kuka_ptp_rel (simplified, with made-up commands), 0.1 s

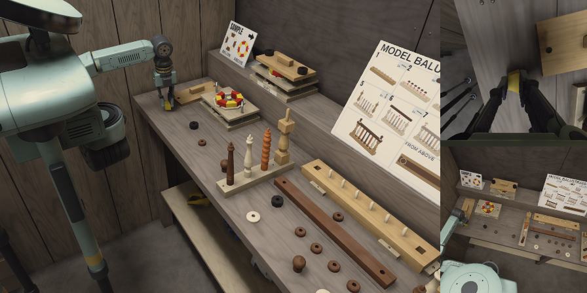R joints -100 100 81 107 82 95 -89, 561 359 42, 1 8 -100, 99 -15 0, 20. Torso joints 618. Base. Camera 113 -821 763, 41 68 -61, 86 -51 0

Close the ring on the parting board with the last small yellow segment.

PTP_REL {A1 1.67, A2 0.99, A3 -0.38, A4 -1.59, A5 -1.33, A6 0.80, A7 -3.11}
GRIP(0.1)
